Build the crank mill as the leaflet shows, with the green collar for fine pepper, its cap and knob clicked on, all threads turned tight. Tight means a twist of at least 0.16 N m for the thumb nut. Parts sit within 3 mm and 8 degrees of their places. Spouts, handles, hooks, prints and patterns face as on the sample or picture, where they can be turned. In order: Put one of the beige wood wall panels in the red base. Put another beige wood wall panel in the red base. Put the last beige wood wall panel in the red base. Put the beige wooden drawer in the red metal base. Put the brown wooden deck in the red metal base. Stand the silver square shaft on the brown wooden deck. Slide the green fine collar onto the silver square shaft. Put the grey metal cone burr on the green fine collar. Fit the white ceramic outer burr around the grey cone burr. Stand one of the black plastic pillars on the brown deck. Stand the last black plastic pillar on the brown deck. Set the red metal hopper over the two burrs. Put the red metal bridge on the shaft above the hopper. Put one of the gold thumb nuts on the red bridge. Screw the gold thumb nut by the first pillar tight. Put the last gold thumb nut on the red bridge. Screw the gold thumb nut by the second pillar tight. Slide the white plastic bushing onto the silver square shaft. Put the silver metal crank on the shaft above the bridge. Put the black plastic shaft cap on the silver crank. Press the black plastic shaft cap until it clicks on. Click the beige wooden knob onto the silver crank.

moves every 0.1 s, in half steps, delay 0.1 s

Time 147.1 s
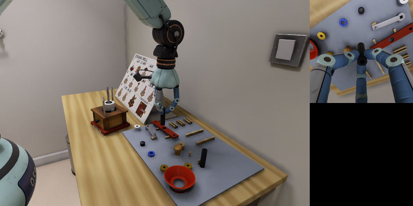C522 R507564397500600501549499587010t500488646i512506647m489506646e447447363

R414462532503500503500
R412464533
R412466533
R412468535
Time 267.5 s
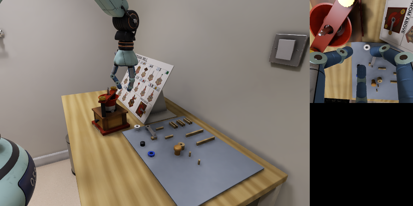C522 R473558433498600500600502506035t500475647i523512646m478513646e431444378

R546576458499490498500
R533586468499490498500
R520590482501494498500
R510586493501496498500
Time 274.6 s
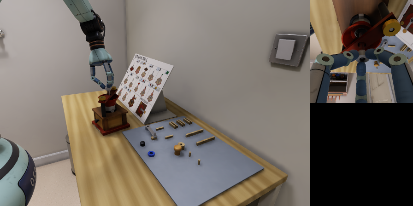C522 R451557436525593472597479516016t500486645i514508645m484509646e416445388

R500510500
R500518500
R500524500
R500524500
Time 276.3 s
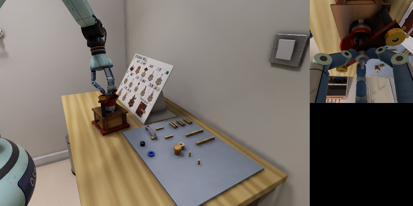C522 R451562436522594475597481515024t500483645i517510646m481511646e418446389

R503490497519502515500t500496501i502501501m499501501
R505488496519502515500t500496501
R507488496517504516500
R505490496514502515500
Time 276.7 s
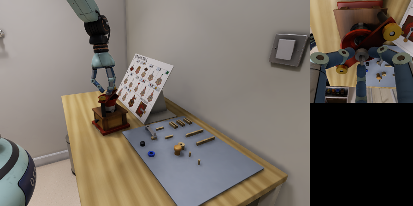C522 R451561436512598487599489511030t500478646i520511646m480511647e419442383

R505494496511502509500
hold
R499500498502500501500
hold
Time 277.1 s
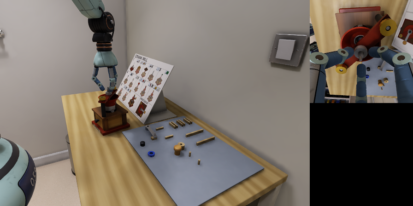C522 R452559435505600494599496509031t500477646i520512647m479512647e421440379

R500500500
Rt500505500i496498500m505497500
hold
R500500500498500501500t500505500i496497500m505497500
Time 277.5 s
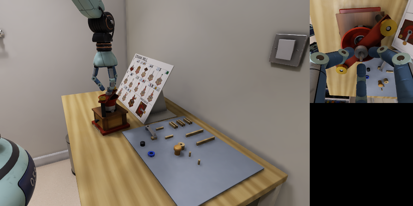C522 R452559435505600495599496509027t500479647i519511647m481511647e421440378

Rt500504500i496497500m504498500
Rt500507497i491495495m509495495
R500504500t500502500i497499500m502499500
R500506500t500506498i492496496m509495496
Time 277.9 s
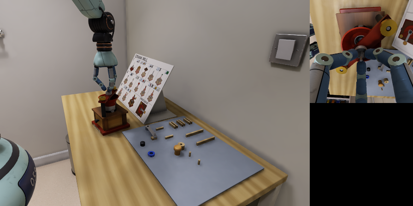C522 R452559435504600494599496509011t500486645i512507645m489507645e421440379

R500510500t500497502i503502502m497502502
R500512500t500498501
R498514501i504502503
R498516501i504502503m496502502
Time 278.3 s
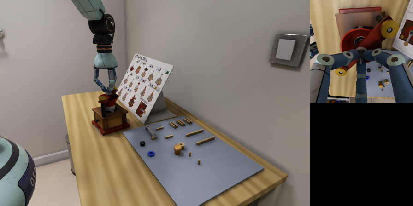C522 R452561435504600494599496509010t500486646i511506645m489506645e421441380

R500514500t500499501
R499512498i505502503m496502502
Ri506503504
Ri507503504m496503502
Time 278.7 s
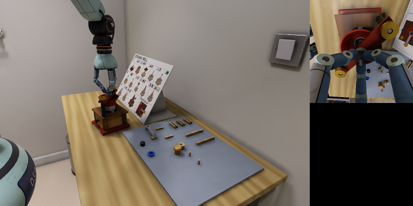C522 R452562436505600495599496509011t500485647i509506644m488506646e422441380

Ri508504505m496503503
R499506498i509504505
R499502498t500499500i510504505m496504503
R500498500i510504505m498502501
R500494500i510504505m501499499
R501494502i509504504m502498499
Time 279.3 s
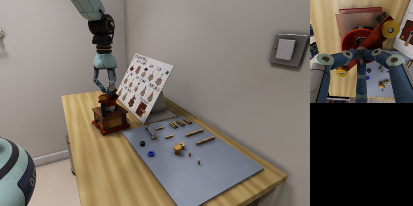C522 R452561435504600494599496509016t500484647i512507646m484510648e421441380

Rt500501500i499500499m502498499
Ri495498497
Ri494497497
R500498500t500494500i501501498m496503499
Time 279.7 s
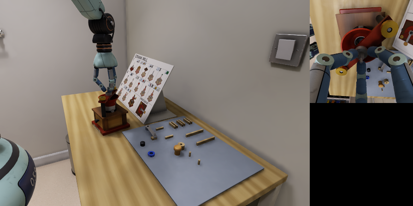C522 R452560435504600494599496509018t500485647i517510649m486508647e421441379

R500484500t500490500i506504499m492505500
R500468500500498500500m493504500
R501456498500492500500
R506450498501484502500m498501500
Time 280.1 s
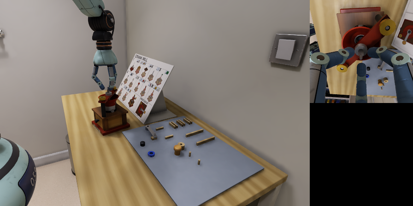C522 R452557436504600494599496510030t500477647i519511647m481511647e420439378

R512460497501474502500
R517474495500466500500
R522488496500462500500
R526498495501462502500
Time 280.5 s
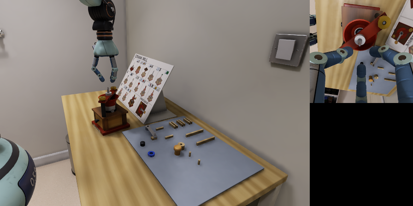C522 R454548435505600496596497528033t500475647i521512647m479512647e419437373

R526506495501464502500
R526510495502464499500
R526512495502462499500
R523514494501462502500
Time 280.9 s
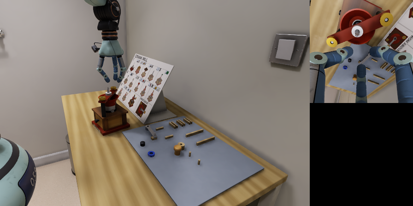C522 R460549434505600498585497553034t500475647i521512647m479512647e421437373

R523516494501462502500
R522516496500462500500
R522516496500462500500
R522516496500464500500
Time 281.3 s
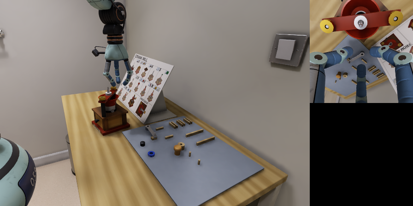C522 R465552433505600499566497575034t500475647i521512647m479512647e424438373

R521518494500464500500
R521518494501464502500
R520518497501462502500
R520518497500462500500
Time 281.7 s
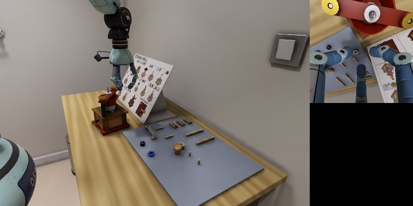C522 R470556431504600500543498590034t500475647i521512647m479512647e427440374

R520520497500462500500
R519518495500464500500
R519518495500464500500
R520520497501462502500
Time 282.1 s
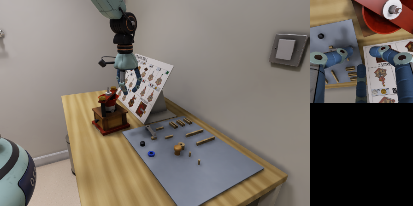C522 R474560431503600501515498599034t500475647i521512647m479512647e430443376

R520520497501462502500
R520520497500464500500
R519520495500464500500
R519520495500462500500
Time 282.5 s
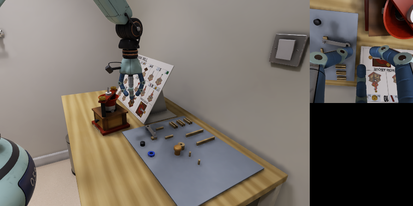C522 R478564430502600502488498599034t500475647i521512647m479512647e434445377

R520520497500462500500
R518520497500462500500
R518520497500462500500
R518520497500462500500
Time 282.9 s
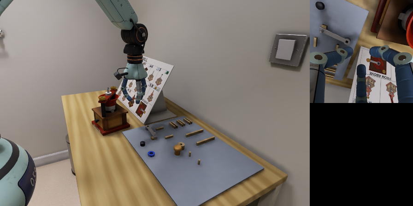C522 R482569429501600502460498592034t500475647i521512647m479512647e438448379

R517520495498464501500
R517522495498464501500
R518522497500464500500
R518522497500462500500
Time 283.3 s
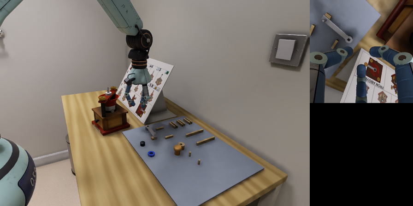C522 R486573428500600501436499577034t500475647i521512647m479512647e442452380

R515522496500462500500
R515522496500462500500
R515524496500464500500
R516522498500464500500
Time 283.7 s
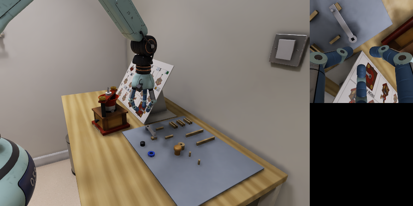C522 R490578427499600501417499555034t500475647i521512647m479512647e445455382

R514524498499462498500
R512524499499462498500
R512528497500464500500
R512532497500466500500
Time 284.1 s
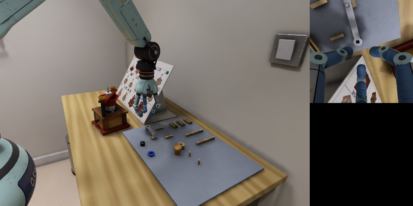C522 R493583426500600500405500530034t500475647i521512647m479512647e448459383

R508530498500476500500
R504524499499488498500
hold
R500504500500500500500
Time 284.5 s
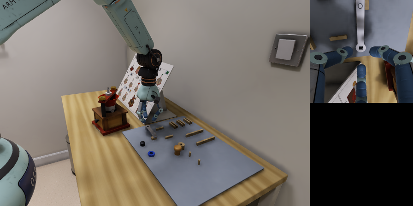C522 R495589426500600500401500512034t500475647i521512647m479512647e451463385

hold
hold
R500512500
R500524500
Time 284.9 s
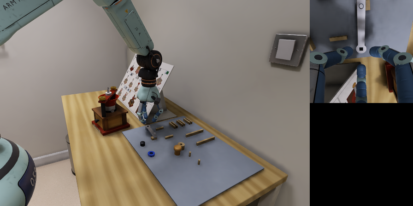C522 R495590426500600500401500512034t500475647i521512647m479512647e451464385

R502532499500502500500
R502536499
R500530500
R500520500
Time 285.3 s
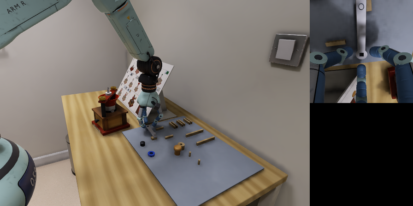C522 R495596426500600500401500513034t500475647i521512647m479512647e453468387

R500510500
hold
hold
Rt500505500i496497500m505497500
hold
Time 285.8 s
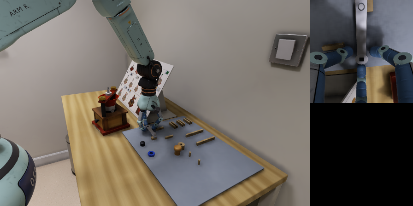C522 R495599426500600500401500513034t500475647i521512647m479512647e454470387

Rt500505500i496497500m505497500
Rt500505500i495498500m505497500
Rt500505500i495498500m505497500
Rt500505500i495498500m505497500
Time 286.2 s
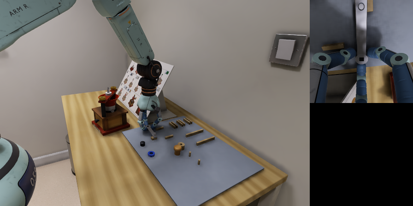C522 R495599426500600500401500513022t500481647i517509647m484509647e454470387

Rt500503499i496498498m505497498
Rt500509495i488493493m513493492
Rt500515491i481489487m520488486
Rt500517491i478488486m522487485
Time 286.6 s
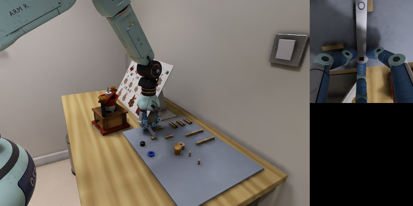C522 R495599426500600500401500513017t500484646i515508647m486508647e454470387

Rm521488486
Ri479488487
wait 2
R500484500
R500464500
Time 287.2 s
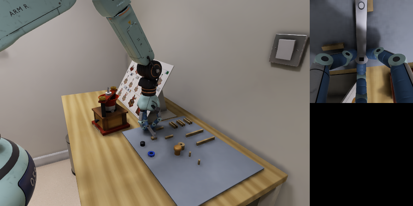C522 R495599426500600500401500513016t500484646i514508646m487508646e454470387

R500436500
R498414499
R498398499500502500500
R494394502498506501500
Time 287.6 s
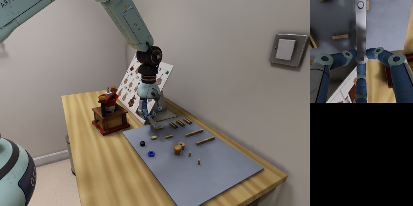C522 R495584426500600500401500513016t500484646i514508646m487507646e450462384

R483392505498516501500
R467398507498526501500
R446410513498530501500
R426426517496530501500
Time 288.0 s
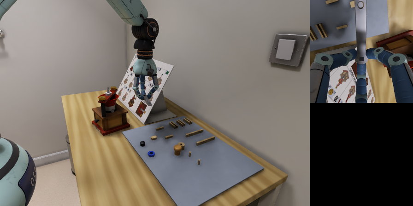C522 R490561427500600500404500527016t500484646i514508646m487508646e441449377

R412446520496530501500
R403460523498530501500
R400472522499530502500
R404482521499528502500
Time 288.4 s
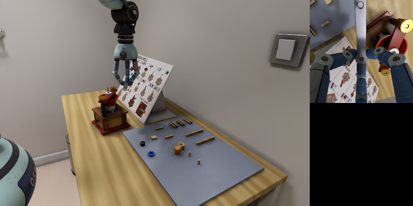C522 R470550432500600499412501548016t500484646i514508646m487508646e428440374

R416494519499524502500
R434506516499518502500
R461514509499510502500
R483518505
